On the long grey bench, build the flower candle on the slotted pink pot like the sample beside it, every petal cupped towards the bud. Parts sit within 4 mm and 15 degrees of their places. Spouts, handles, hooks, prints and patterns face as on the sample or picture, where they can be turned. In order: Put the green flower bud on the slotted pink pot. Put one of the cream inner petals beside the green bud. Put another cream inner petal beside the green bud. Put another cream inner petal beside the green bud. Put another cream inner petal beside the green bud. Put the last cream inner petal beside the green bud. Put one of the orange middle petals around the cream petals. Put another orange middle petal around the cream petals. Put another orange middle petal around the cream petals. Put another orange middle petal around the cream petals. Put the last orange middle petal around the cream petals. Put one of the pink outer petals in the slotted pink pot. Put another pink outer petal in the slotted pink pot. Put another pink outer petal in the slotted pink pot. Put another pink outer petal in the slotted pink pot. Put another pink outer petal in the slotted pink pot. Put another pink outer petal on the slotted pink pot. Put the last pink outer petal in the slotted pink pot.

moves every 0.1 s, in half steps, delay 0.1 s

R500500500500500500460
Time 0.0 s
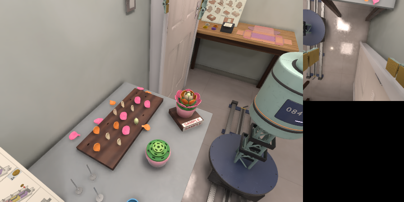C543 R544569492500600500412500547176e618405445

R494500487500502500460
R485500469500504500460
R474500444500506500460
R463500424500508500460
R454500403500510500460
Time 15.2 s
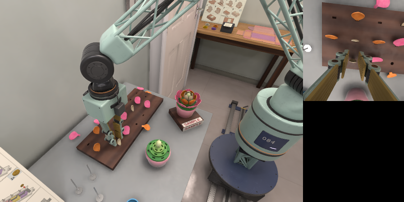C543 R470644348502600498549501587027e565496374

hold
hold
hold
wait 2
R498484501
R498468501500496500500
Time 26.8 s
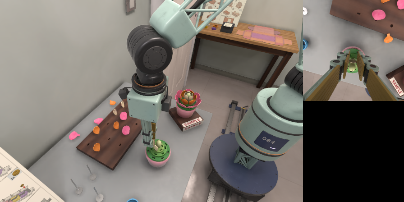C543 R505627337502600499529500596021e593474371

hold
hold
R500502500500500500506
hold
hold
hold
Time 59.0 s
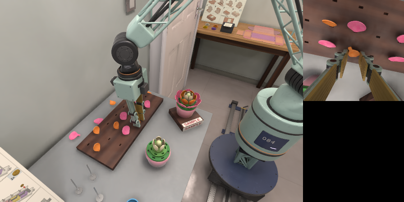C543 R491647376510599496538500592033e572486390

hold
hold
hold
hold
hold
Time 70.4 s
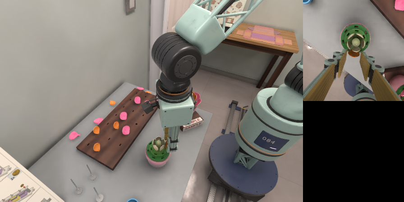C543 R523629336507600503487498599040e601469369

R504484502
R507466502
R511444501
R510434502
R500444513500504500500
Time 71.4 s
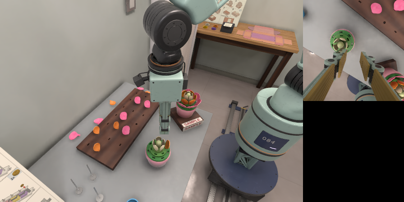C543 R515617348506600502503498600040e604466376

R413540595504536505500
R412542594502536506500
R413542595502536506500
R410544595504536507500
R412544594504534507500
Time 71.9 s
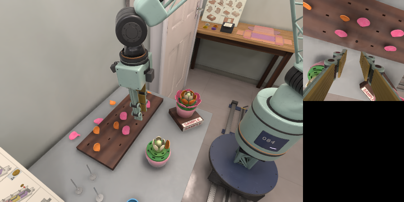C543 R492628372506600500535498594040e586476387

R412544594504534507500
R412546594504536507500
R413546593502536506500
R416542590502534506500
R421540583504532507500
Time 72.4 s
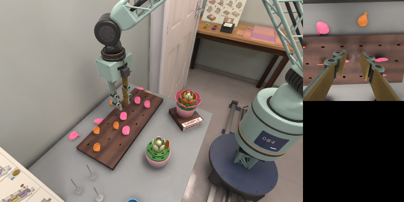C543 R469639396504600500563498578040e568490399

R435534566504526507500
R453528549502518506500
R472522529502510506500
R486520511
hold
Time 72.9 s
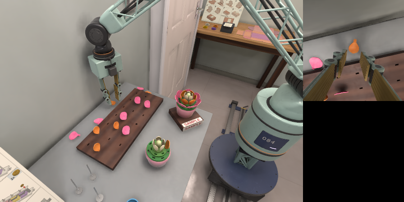C543 R456647410502600500576499565040e556503407

R500504500
hold
hold
R500504500
R500510500500502500500
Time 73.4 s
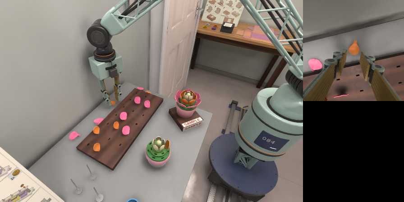C543 R456648410500600500575499566040e557502407

R500520500
R502524499
R500522500
R499514498
R500506500
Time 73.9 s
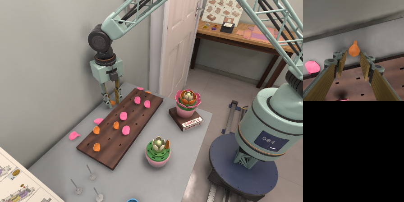C543 R456652410501600500576499565040e555504407

hold
R500500500
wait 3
R500502500
hold
hold
R500500500500500500493
hold
hold
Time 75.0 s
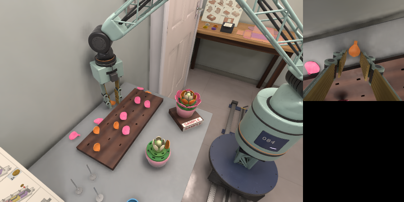C543 R456653410500600500576500565040e555504407

hold
hold
hold
R500500500500500500503
hold
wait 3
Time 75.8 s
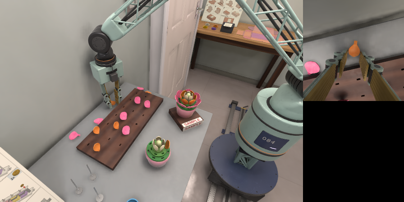C543 R456653410500600500576499565036e555504407

hold
hold
R500500500500500500496
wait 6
R500488500
R500470500
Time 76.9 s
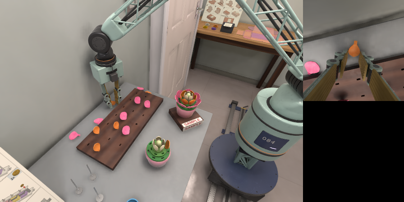C543 R456653410500600500576499565033e555504407

R500442500500498500500
R502424499499496498500
R508426491499494498500
R519446479497492497500
R541472453498488494500
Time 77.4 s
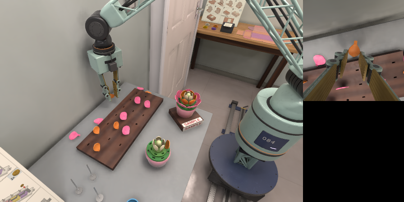C543 R457638409500600500574500567033e560498407

R565488431498486494500
R579502414498486494500
R584506410498486494500
R586514406496486493500
R588516406495486494500
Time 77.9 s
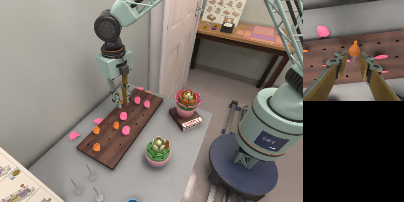C543 R475636389504600498565499576033e572486395

R587518407494484492500
R585520409494484492500
R580522411494486492500
R576520416494486492500
R562520431495488494500
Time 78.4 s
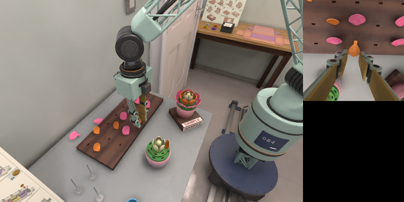C543 R498641366508600496554499584033e580480384

R543522449495490494500
R515530474495490494500
R490540498495492494500
R484536508
R486528509
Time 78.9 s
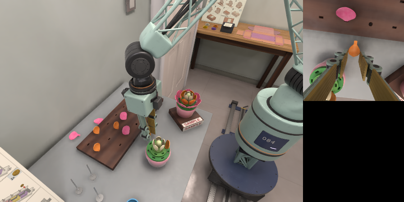C543 R504649357512599495546499589033e576484381

R494514505
R497506503
hold
hold
R497502500
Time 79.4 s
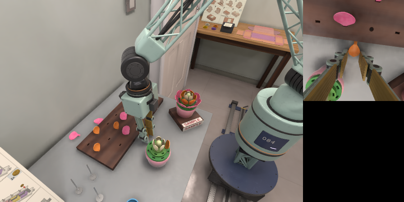C543 R502651358513599494546500589033e575485381

R496502501
R496502501
R497498503
R496496501
R496492501
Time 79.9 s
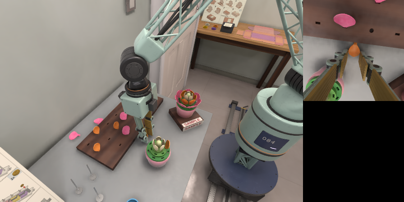C543 R502651358513599494546500589033e574486381

R494490502
R493488504
R493490504
R493490504
R491492505
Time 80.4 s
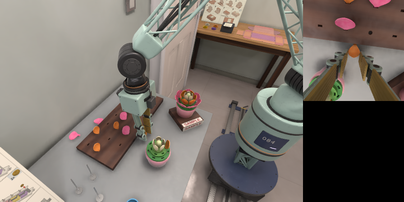C543 R500648359513599494547500589033e575485382

R489492506
R489494506
R488494507
R488496507
R488498507
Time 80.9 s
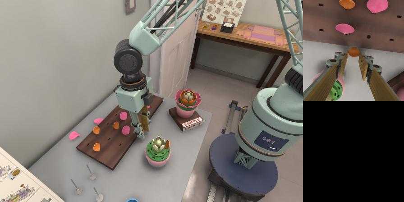C543 R497646361513599494546500589033e574485383

R493500504
hold
hold
R502488499
R506472498
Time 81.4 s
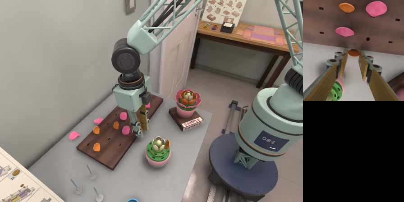C543 R496646361513599494546500589033e574486383

R512448495501510502500
R514436489503522500500
R517430470506542501500
R516438450508556501500
R519440435508564501500
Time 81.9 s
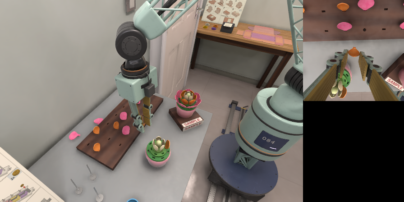C543 R499632357510599494565498576033e582479383

R518440428508566501500
R518440425507568499500
R517440421506568501500
R516444422504568502500
R517448424503568503500
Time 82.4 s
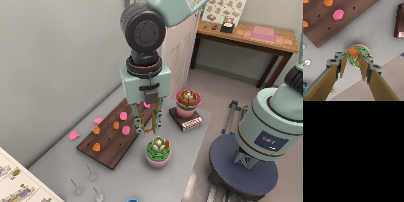C543 R505614335505600497598496518033e597471373

R515460430503564503500
R514474439501560502500
R508506457501550502500
R506538479498540501500
R505564496498526501500
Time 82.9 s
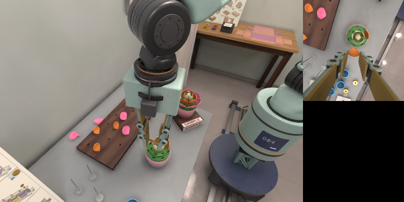C543 R508612322501600499595499469033e601470366

R504574507498516501500
R504562507498508501500
R502540506
R501518504
R500508503
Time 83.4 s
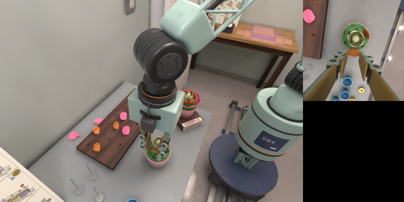C543 R508625324500600498592499461033e596473365

hold
hold
hold
R501506502
R501512502497502500500
R501514502496502501500
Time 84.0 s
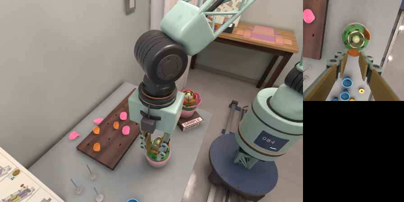C543 R508626324500600498592499462033e596473365

R501510502496500501500
R501508502494500502500
R501506504493500504500
R502504506493500504500
R501502504493500504500
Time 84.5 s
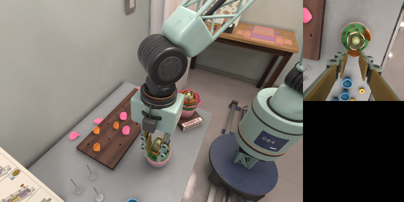C543 R509629324499600493592499461033e596472367

R500502503
hold
hold
hold
R500500500500500500507
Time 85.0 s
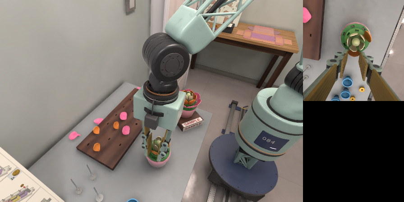C543 R509629325497599490592499461033e597471369

hold
hold
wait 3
R499486496
R498468491
R497444490
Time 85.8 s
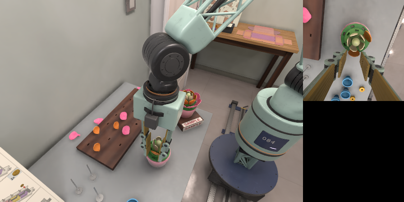C543 R509628325497599490592499461040e597471369

R495434491
R495444507
R497468528500502497500
R497494565499508496500
R497512596499510496500
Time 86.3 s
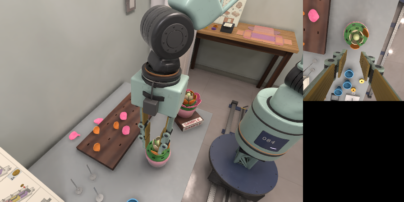C543 R508615326497599490592499460040e603467371

R496524620499512496500
R498530626501514494500
R498534629502514493500
R496536630502512493500
R496536630503514495500
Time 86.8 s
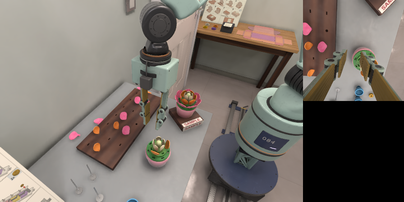C543 R507621359501599488586493450040e598467389

R498536629503514495500
R498536629506514495500
R496538630506512495500
R498536629506512495500
R496538630505514493500
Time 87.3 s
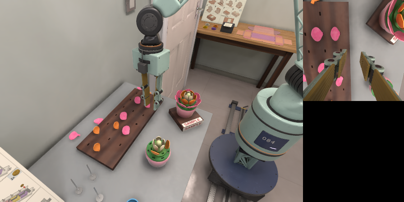C543 R506631392504599488579489440040e591471405

R496538628503514495500
R496538628505512496500
R497536622506512495500
R495534613506512495500
R497530593506510498500
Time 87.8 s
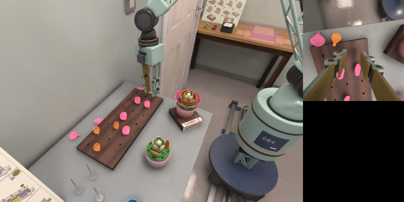C543 R505640425508599488571485431040e583478423

R498522569506506498500
R501520538
R498520517
hold
hold
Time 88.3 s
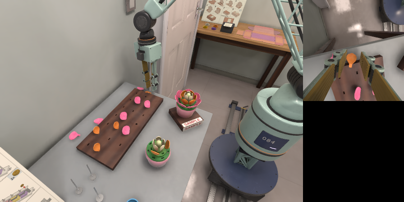C543 R505646438510599489567485428040e580481428

hold
R500502500
R500502500500502500500
hold
R500502500
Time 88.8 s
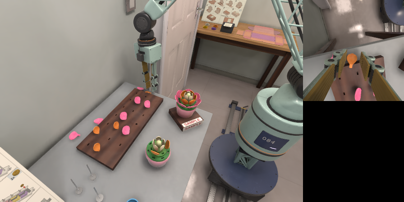C543 R504646438509599490567486427040e580481428

R500508500
R500516500
R500522500
R500524500
R500518500
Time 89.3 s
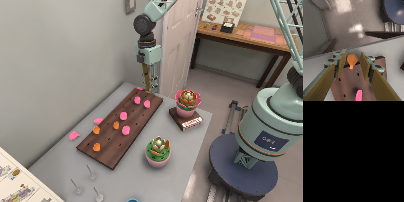C543 R504649438510599490567486427040e578483428

R500510500
hold
hold
hold
R500498500
hold
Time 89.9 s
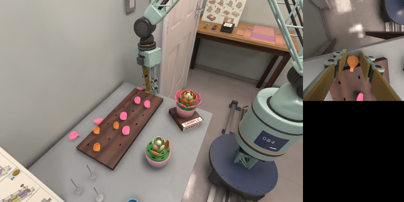C543 R504652438509599490567486427040e577484428

hold
hold
R500500500500500500493
hold
hold
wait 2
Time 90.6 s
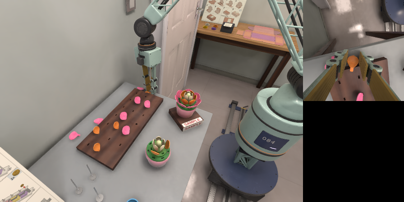C543 R504652438509599490567486427033e577484428

hold
R500500500500500500503
hold
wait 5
R500500500500500500496
hold
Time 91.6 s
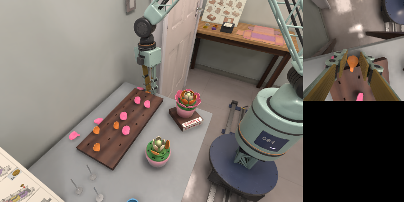C543 R505652438509599490567486427036e577484428

hold
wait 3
R507486502502502499500
R513474503503504497500
R522468492508510488500
R532474476516518476500
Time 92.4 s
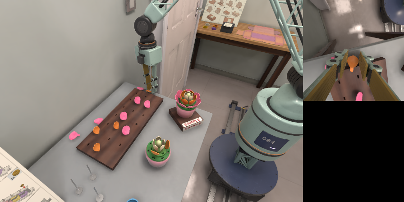C543 R506649439510599491566486426033e579482428

R546476455524526467500
R557476437531532462500
R559482433533532462500
R551488440533528465500
R534500454528522471500
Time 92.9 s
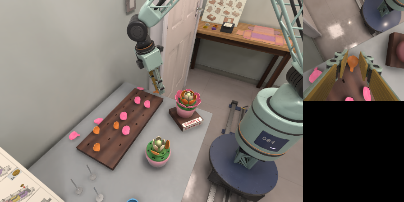C543 R519642426536593508541492409033e574484411

R513512469522516477500
R497522484513510484500
R488526492505506491500
hold
hold
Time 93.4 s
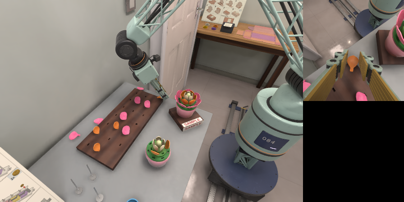C543 R521646420550585516530500405033e564493405

R502500499
R500502500
hold
hold
R500504500
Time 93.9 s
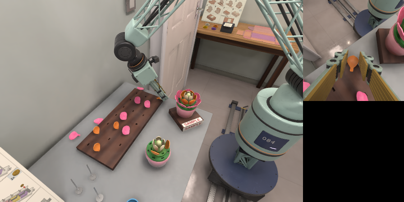C543 R521646420550585516530500405033e564493405

R499508498
R499508498
R500504500
R500502500
R500504500
hold
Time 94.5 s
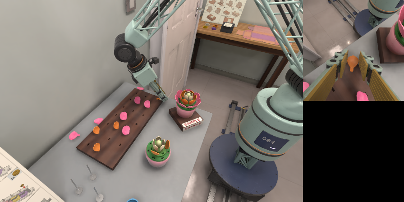C543 R521647420550585516530500405033e564494405

hold
hold
R510490502500498500500
R519480508500492500500
R521478513501478502500
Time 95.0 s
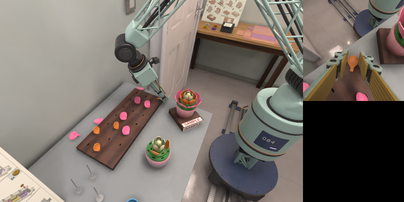C543 R522646420550585516531500405033e564494405

R515486519503462500500
R506496526506448498500
R500504534509440495500
R497510537509438492500
R497510534512440490500
